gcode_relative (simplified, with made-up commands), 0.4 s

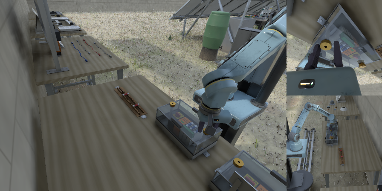R 533 216 109, -1 -1 -100, 82 -58 0, 36. Base. Camera 954 437 524, -46 -69 -56, -85 53 5

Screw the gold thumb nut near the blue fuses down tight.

G91 G1 X1.9 Y13.8 Z0.0 A0.0 B0.2 C46.7 S36.4
